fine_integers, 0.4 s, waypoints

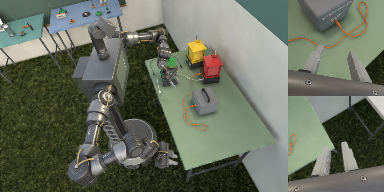R 456 -522 407, 62 2 -79, 0 -100 -2, 23. L 483 128 211, 52 -32 -79, -52 -85 1, 49. Base. Camera 448 -825 1374, -15 58 -80, 99 8 -13
45605,-52168,40666,-29468,88,-10196,2320,48328,12769,21135,27134,-7614,9154,4923,0,0,0

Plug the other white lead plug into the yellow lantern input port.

45582,-52148,40679,-29471,87,-10200,2320,35314,14749,13546,24734,-9560,7873,4923,23,0,0
